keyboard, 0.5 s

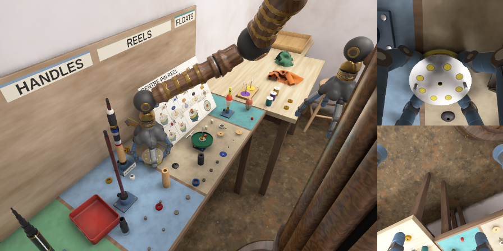R 559 579 761, 0 100 0, -95 0 31, 195, tips 0 -110 179, 109 0 179, 0 109 179, -109 0 179. L -156 745 705, 0 100 0, -25 0 97, 76, tips 0 48 178, 48 0 178, 0 -48 179, -48 1 178. Base. Camera 764, 0 63 78, 100 0 0

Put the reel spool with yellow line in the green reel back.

L> r21 x15 middle 1 0 -1 ring -1 -1 0
